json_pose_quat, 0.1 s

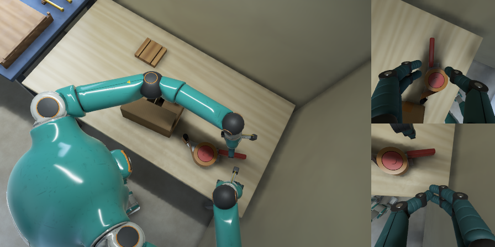R 471 -278 983, 41 0 -91, 58 -77 27, 0, tips 0 -8 143, 12 1 145, -12 1 145. L 570 -152 972, 19 -20 -96, -68 -73 1, 45, tips 0 32 145, 12 -31 147, -12 -31 147. Base. Camera 188 -198 1991, 25 20 -95, 84 -53 11
{"right": {"position": [0.471, -0.278, 0.983], "rotation": [0.073, 0.919, 0.332, 0.199], "gripper": 0.000, "thumb": [0.000, -0.008, 0.143], "index": [0.012, 0.001, 0.145], "middle": [-0.012, 0.001, 0.145]}, "left": {"position": [0.570, -0.152, 0.972], "rotation": [0.057, 0.922, -0.362, 0.128], "gripper": 0.045, "thumb": [0.000, 0.032, 0.145], "index": [0.012, -0.031, 0.147], "middle": [-0.012, -0.031, 0.147]}, "base": [0.000, 0.000, 0.000]}

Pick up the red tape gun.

{"right": {"rotation": [0.073, 0.919, 0.332, 0.198], "thumb": [0.000, -0.012, 0.144], "index": [0.012, 0.003, 0.146], "middle": [-0.012, 0.004, 0.146]}, "left": {"position": [0.570, -0.152, 0.971], "gripper": 0.042, "thumb": [0.000, 0.029, 0.145], "index": [0.012, -0.028, 0.147], "middle": [-0.012, -0.028, 0.147]}}
